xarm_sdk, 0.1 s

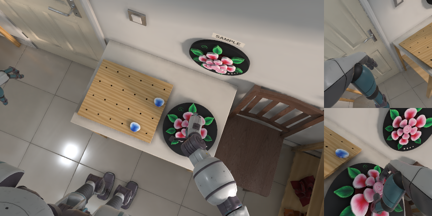R 542 -336 56, -1 3 -100, 100 0 -1, 29, tips 24 24 135, 24 92 136, 9 55 85. L 379 521 235, 1 0 -100, -100 0 -1, 119, tips 22 14 152, 30 -130 154, 6 -130 154. Base. Camera 288 -267 1412, 21 8 -97, 36 -93 0
right.set_servo_cartesian([542.3, -335.8, 55.9, -179.5, -1.8, 89.7])
right.set_gripper_position(209)
right.move_thumb(23.7, 23.5, 135.2)
right.move_index(24.3, 91.9, 136.3)
right.move_middle(9.0, 54.5, 84.6)
left.set_servo_cartesian([379.2, 521.2, 235.3, -179.6, 0.2, -90.0])
left.set_gripper_position(850)
left.move_thumb(21.5, 13.6, 151.9)
left.move_index(29.9, -129.6, 153.6)
left.move_middle(5.8, -130.1, 154.5)
base.move(0.0, 0.0, 0.0)

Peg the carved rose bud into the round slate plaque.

right.set_gripper_position(265)
right.move_thumb(19.7, 18.5, 143.2)
right.move_index(22.7, 96.1, 143.6)
right.move_middle(8.0, 54.5, 91.6)
